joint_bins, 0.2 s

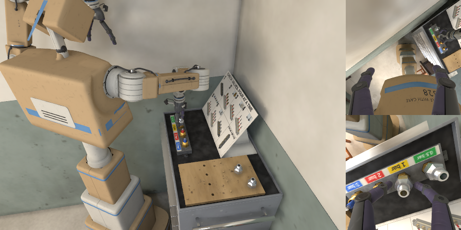R joints 74 38 -98 90 -72 -12 134, 378 -295 67, 0 0 -100, 99 11 0, 47, tips 0 -32 146, 0 32 147. L joints 167 -5 -126 87 -44 78 -80, 296 60 535, 0 0 -100, 0 -100 0, 126, tips 0 75 146, 0 -74 147. Torso joints 755. Base. Camera -552 -729 941, 69 36 -63, 42 -91 -6

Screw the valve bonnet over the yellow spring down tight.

139 127 110 133 139 133 45 97 128 128 128 128 128 128 128 128 128 127 128 129 128 255 128 128 128 128 128 128 127 128 128 128
